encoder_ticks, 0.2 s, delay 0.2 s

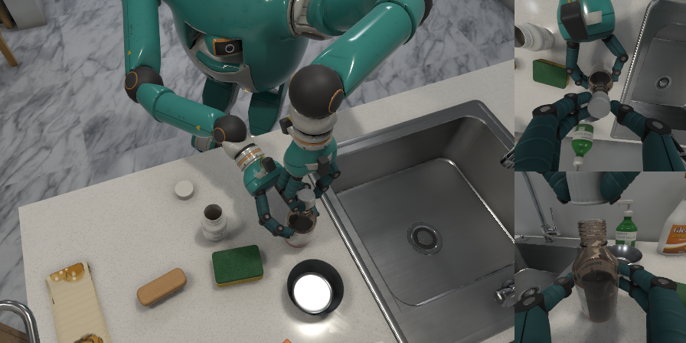R joints 95 -3 -49 66 26 -34 117, 543 384 69, 46 85 -25, 88 -47 0, 52, tips 0 -40 145, 12 29 146, -12 30 146. L joints -15 142 44 74 -58 88 157, 540 389 173, 10 12 -99, -76 65 0, 23, tips 0 20 145, 12 -20 146, -12 -19 146. Torso joints 394. Camera 905 431 809, -50 -19 -84, -40 92 3
3132,2008,1485,2803,2339,1658,3380,52,0,-40,145,12,29,146,-12,30,146,1878,3669,2548,2885,1392,3054,3834,23,0,20,145,12,-20,146,-12,-19,146,394

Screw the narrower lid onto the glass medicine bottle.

3131,2008,1485,2804,2339,1658,3380,37,0,-15,140,12,9,141,-12,9,141,1879,3659,2542,2918,1388,3035,3853,8,0,-1,135,12,-2,139,-12,-1,139,394
